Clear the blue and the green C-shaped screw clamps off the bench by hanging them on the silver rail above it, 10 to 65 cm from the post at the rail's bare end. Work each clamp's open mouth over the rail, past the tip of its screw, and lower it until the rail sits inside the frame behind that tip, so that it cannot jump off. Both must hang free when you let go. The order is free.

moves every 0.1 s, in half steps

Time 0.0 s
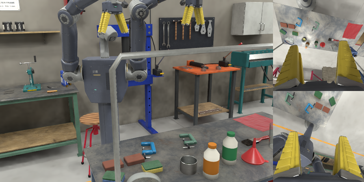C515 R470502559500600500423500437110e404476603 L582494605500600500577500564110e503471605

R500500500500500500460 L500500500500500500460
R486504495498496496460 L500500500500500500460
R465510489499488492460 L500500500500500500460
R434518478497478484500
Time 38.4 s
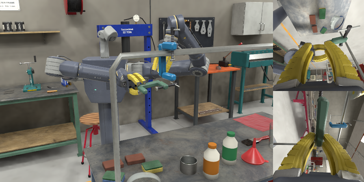C515 R504560507544501410487401493019e394542552 L526548534465593487537501407038e589552589

R493456445513490441500e463546487
R493456445513490443500e469548487 L500500502
R493456447515490443500e477550490
R493456447515492443500e485552491
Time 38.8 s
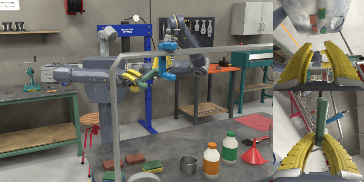C515 R503552496549492413451415481020e388551550 L526548534465593487537501407038e589552589

R493456447513492443500e493554493
R495456445513492443500e499554494
R495456445515490443500e504552496
R495456447515490443500e512550497
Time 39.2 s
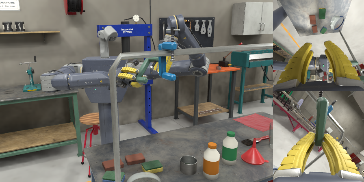C515 R501543484549482415425442469020e388561549 L526548534465593487537501407038e589552589

R495456449513490443500e520548500
R497456449513492443500e528546501
R495458447513492445500e532542503
R495460449513492449500e536536503
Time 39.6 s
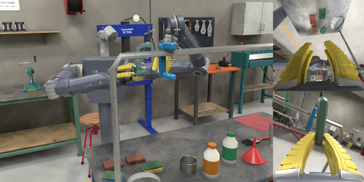C515 R500535473545472415411478460019e393570549 L526548534465593487537501407038e589552589

R494464457510492457500e534528505
R497470470509494465500e530520505
R500480482506496476500e522512504
R501488492e512504501
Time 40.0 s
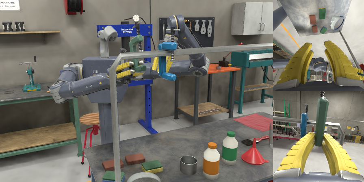C515 R499531467542468415410500456019e399575550 L526548534465593487537501407038e589552589

Re504500500
hold
hold
R507492489496502496500
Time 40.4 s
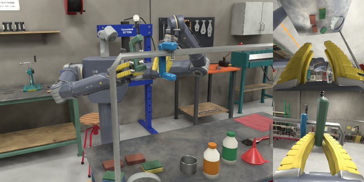C515 R499531467541468415410500456020e399575550 L526548534465593487537501407038e589552589

R514488477
R521486470496502496500e540484506
R519482468496502496500e539478508
R515482467
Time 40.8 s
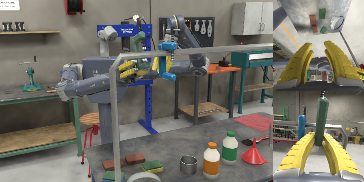C515 R503528460539464415409502458020e407573551 L526548534465593487537501407038e589552589

R515484469
R515486471
R515486471
R517492471
